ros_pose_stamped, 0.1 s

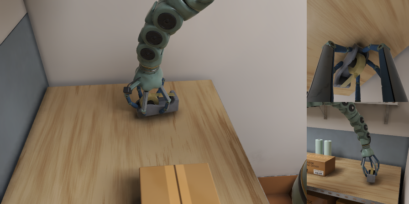R 489 -437 48, 5 -29 -95, -21 -94 28, 72, tips 0 -38 191, 32 -10 191, 19 26 191, -34 46 191, -55 -18 191. Camera 526 297 637, -7 -78 -62, -100 8 0
pose: {position: {x: 0.4886, y: -0.4375, z: 0.0483}, orientation: {x: 0.984, y: -0.099, z: 0.039, w: 0.146}}
gripper: {position: 0.0721}
thumb: {thumb_x: 0.0000, thumb_y: -0.0376, thumb_z: 0.1906}
index: {index_x: 0.0323, index_y: -0.0105, index_z: 0.1912}
middle: {middle_x: 0.0189, middle_y: 0.0260, middle_z: 0.1907}
ring: {ring_x: -0.0335, ring_y: 0.0461, ring_z: 0.1910}
little: {little_x: -0.0553, little_y: -0.0180, little_z: 0.1915}

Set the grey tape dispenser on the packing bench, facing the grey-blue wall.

pose: {position: {x: 0.4818, y: -0.4483, z: 0.0423}, orientation: {x: 0.975, y: -0.160, z: 0.024, w: 0.150}}
gripper: {position: 0.0572}
thumb: {thumb_x: 0.0000, thumb_y: 0.0059, thumb_z: 0.1730}
index: {index_x: -0.0307, index_y: 0.0055, index_z: 0.1552}
middle: {middle_x: -0.0101, middle_y: -0.0240, middle_z: 0.1617}
ring: {ring_x: -0.0005, ring_y: 0.0011, ring_z: 0.1760}
little: {little_x: 0.0107, little_y: -0.0040, little_z: 0.1695}
